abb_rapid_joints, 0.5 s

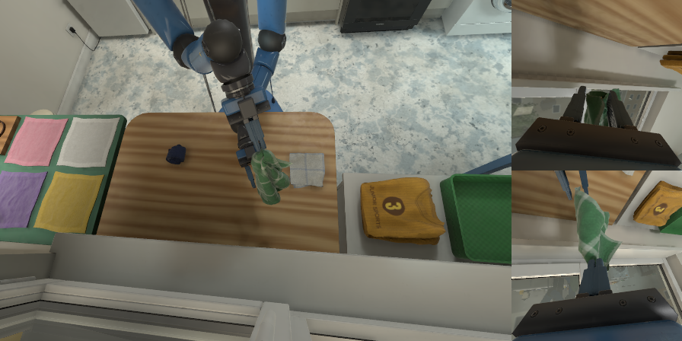R joints -45 39 95 -13 -92 14, 585 208 534, 63 29 -72, -42 91 0, 2. L joints -19 0 82 -90 -41 95, 610 188 291, 92 37 -11, -38 93 0, 40. Torso joints 718. Base. Camera 812 276 1028, -31 -14 -94, -8 99 -12
T_ROB_R: MoveAbsJ [-44.5,39.0,95.0,-13.4,-91.9,13.8], vmax, fine, tool0;
T_ROB_R: g_MoveTo 2.0;
T_ROB_L: MoveAbsJ [-18.9,-0.5,82.4,-89.7,-40.7,95.1], vmax, fine, tool0;
T_ROB_L: g_MoveTo 39.8;
Set_torso [718.0];
Set_base [0.0,0.0,0.0];

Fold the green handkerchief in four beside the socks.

T_ROB_R: g_MoveTo 1.0;
T_ROB_L: MoveAbsJ [-18.9,-0.5,82.5,-89.7,-40.7,95.0], vmax, fine, tool0;
T_ROB_L: g_MoveTo 26.8;
Set_base [0.1,0.2,0.0];
